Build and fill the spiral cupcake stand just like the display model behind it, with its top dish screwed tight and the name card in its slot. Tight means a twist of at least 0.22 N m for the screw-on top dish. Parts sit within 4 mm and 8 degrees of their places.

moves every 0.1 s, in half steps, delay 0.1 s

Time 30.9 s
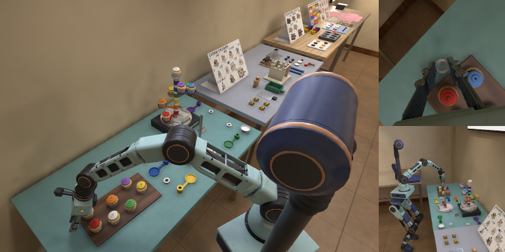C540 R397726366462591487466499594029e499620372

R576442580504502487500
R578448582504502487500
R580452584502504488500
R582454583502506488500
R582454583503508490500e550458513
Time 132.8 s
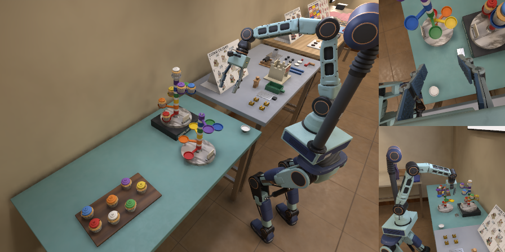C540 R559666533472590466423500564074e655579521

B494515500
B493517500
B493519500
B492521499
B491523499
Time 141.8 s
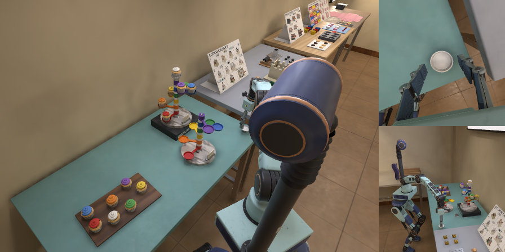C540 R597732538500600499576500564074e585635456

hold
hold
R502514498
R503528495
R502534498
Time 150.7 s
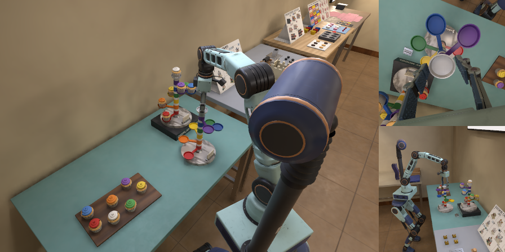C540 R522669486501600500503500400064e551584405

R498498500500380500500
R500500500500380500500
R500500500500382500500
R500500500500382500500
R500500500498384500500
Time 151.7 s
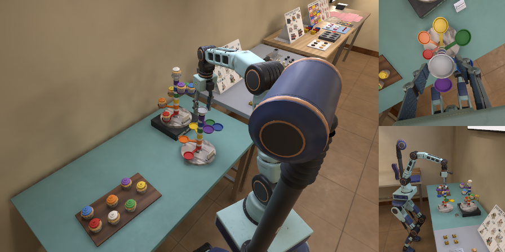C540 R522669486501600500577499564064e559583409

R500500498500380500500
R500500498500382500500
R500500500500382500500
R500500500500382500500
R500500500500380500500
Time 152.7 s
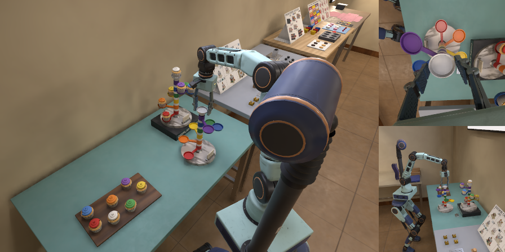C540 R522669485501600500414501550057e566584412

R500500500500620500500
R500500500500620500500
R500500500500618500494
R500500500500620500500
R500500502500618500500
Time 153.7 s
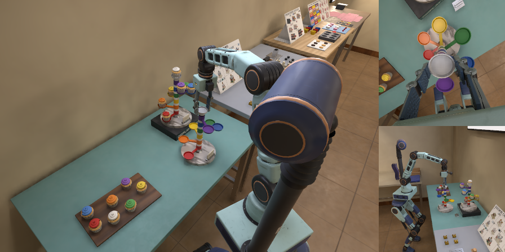C540 R522669485500600500592500540055e558583408

R500500502500618500500
R500500502500618500500
R502500502502620500500
R502500502502618500500
R502500502500618500500
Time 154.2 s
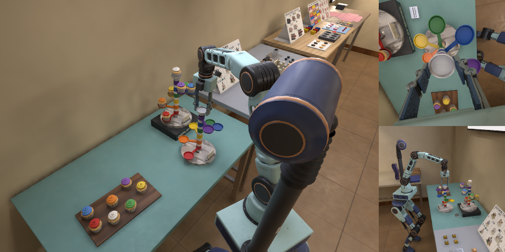C540 R522669485500600500576500434055e554583406

R502500502500618500500
R502500502500618500500
R502500502500618498500
R502500500500618498500
R502500500500618500500
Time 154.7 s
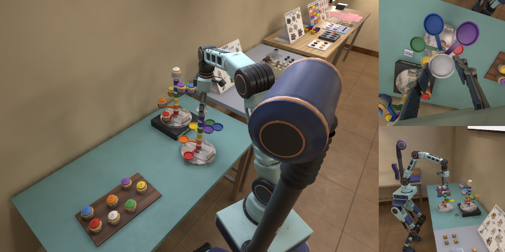C540 R522669485500600500474500403055e550584405

R502500500500612500500
R502500500500568500500
R502500500500524500500
hold
hold
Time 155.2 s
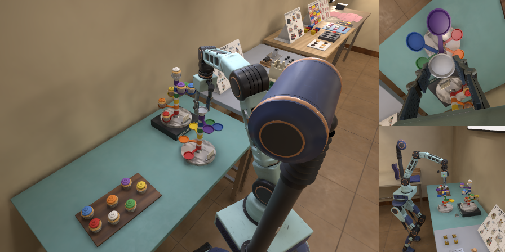C540 R522669485500600500415500448055e547585403

hold
R502500500500450498514
R502500500500400498509
R500500502500382500500
R498500500500380500500
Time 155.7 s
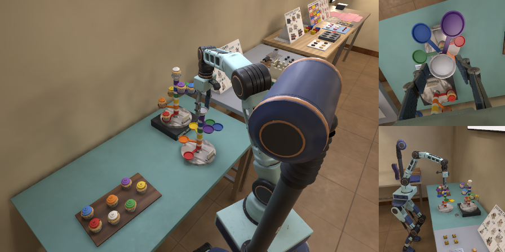C540 R522669485501600500448500415064e548584404

R498500500500380500500
R500500500498380500500
R502500500498382500500
R500500500500382500500
R500500500500380500500
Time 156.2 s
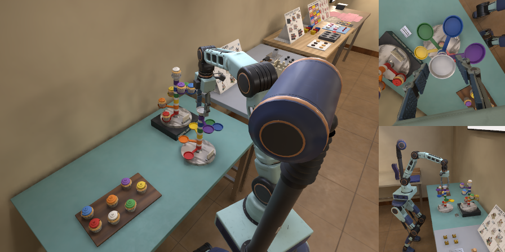C540 R522669486501600500554499416064e553584406

R500500500500380500500
R500500500500382500500
R500500498498382500500
R500500500498382500500
R498500500500380500500
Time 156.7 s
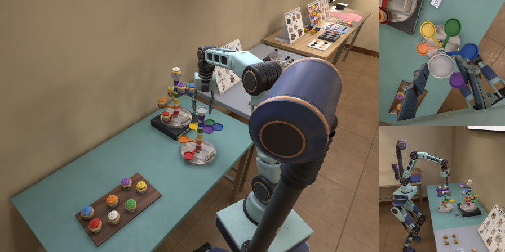C540 R522669485501600500599499513064e557583407

R500500500500382500500
R500500500500382500500
R500502500500382500500
R500500500500382500500
R500500500500382500500
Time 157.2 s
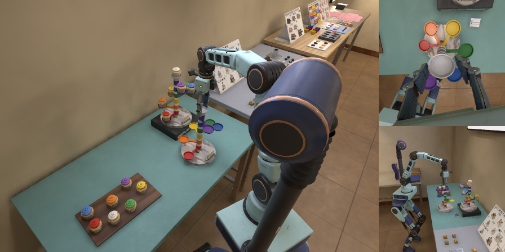C540 R522670485501600500531499595064e561583409

R500500500500382500500
R500500500500382500500
R500500500500382500500
R500500500500380500500
R500500500500396500487
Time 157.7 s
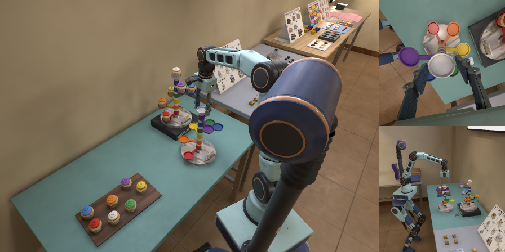C540 R522670485501600500428500570064e565584412

R500500500500482500500
R500500500500570500500
R500500500500612500500
R500500500500620500500
R500500500500620500494
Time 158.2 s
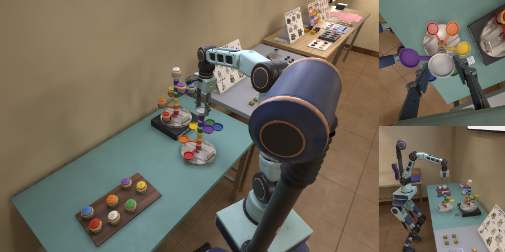C540 R522670485500600500450500587055e565584411

R500500500500618500500
R498500500500618500500
R498500502500620500500
R500500502500618500500
R500500502500620500500
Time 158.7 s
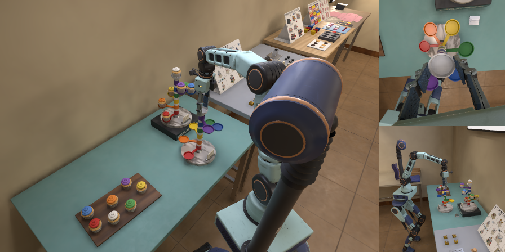C540 R522670485500600500557500583055e561583409

R500500502500620500500
R500500502500620500500
R500500502500618500500
R500500502500618500500
R500500502500618500500
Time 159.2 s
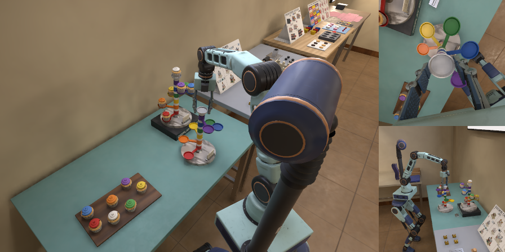C540 R522670485500600500599500485055e557583407

R502500502500618500500
R502500502500620500500
R502500502500620500500
R502500502500616498500
R502500502500616498500
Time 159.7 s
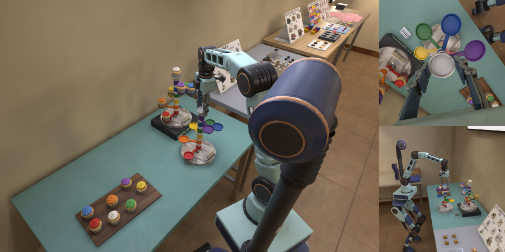C540 R522670485500600500529500404055e553584406

R502500502500618498500
R502500502500620500500
R502500500500620500500
R502500500500612500500
R502500500500568500500
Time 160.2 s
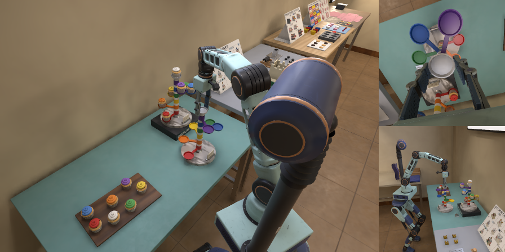C540 R522670485500600500427500431055e548584404

R502500500500524500500
hold
hold
R502500500500450500515
R502500500500400500509
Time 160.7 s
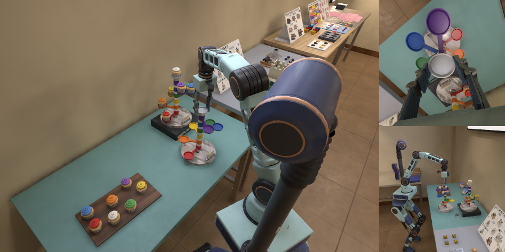C540 R522670485500600500417500444055e547585403

R502500500500380500500
R500500500500382500500
R498500500500382500500
R500500500500380500500
R500500500500384500500
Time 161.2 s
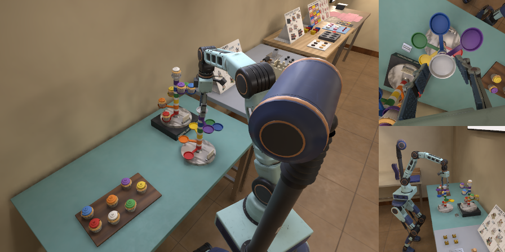C540 R522670486500600500513500401064e551584405

R500500500500382500500
R500500500500382500500
R500500500500380500500
R500500500500380500500
R500500500500382500500
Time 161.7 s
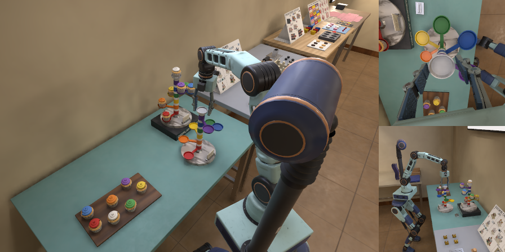C540 R522670486500600500595500469064e556583407

R500500500500382500500
R500500500500380500500
R498500500500382500500
R498500500500380500500
R500500500500382500500
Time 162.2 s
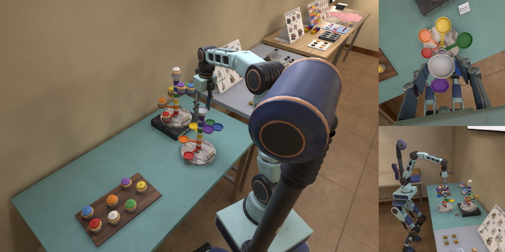C540 R522670486500600500569500572064e559583409

R502500500500382498500
R500500498500380498500
R500500500500382500500
R500500500500384500500
R500500500500382500500
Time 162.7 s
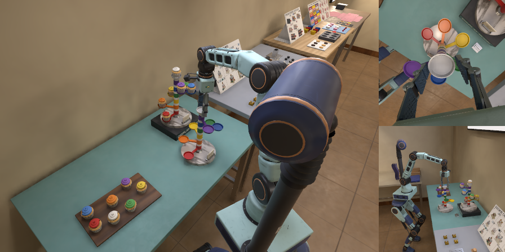C540 R522670486501600500465500594064e563583411

R500500498498382500500
R500500500500398500486
R500500500500482500500
R500500500500570500500
R500500500500612500500
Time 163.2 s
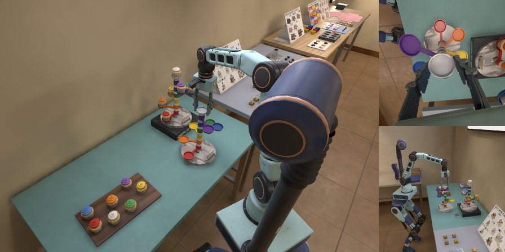C540 R522670485501600500418501557056e566584412

R500500500500620500500
R500500500500620500493
R500500500500620500504
R500500500500620500500
R500500502500620500500
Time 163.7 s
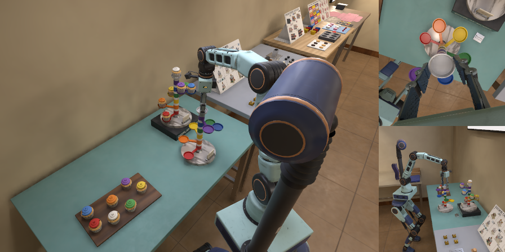C540 R522670485500600500515500599056e562583410

R500500502500618500500
R500500502500620500500
R500500502500618500500
R500500502500618500500
R500500502500618500500
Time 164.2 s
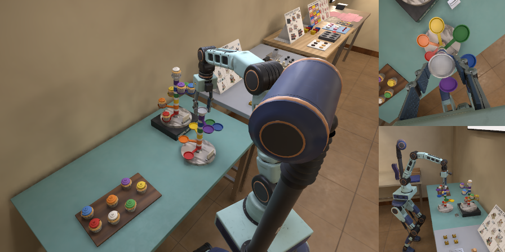C540 R522670485500600500596500529056e558583408

R500500502500620500500
R500500502500620500500
R502500502500618498500
R502500502500620498500
R502500502500618498500
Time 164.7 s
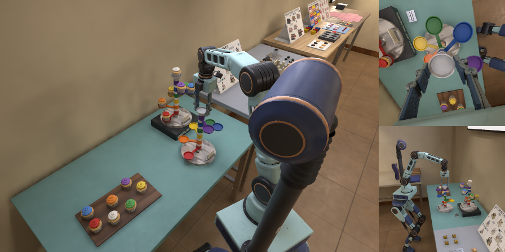C540 R522670485500600500568500426056e554583406

R502500502500618500500
R502500502500618500500
R502500502500618498500
R502500500500620498500
R502500500500620500500
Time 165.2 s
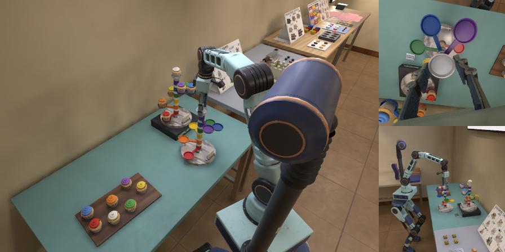C540 R522670485501600500463500407056e550584405

R502500500500608500500
R502500500500570500500
R502500500500524500500
hold
hold
